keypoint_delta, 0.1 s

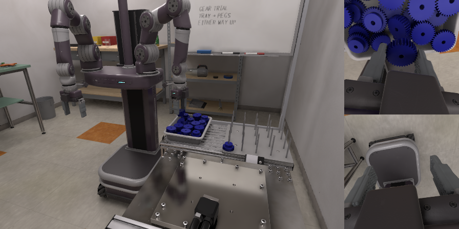R -505 394 974, 0 100 0, -94 0 33, 94. L 35 407 1024, 1 100 -1, -63 0 -78, 50. Base. Camera 524, -1 39 92, 100 2 0

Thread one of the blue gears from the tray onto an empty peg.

R501500500 L547496473506500505493500494 B500500500
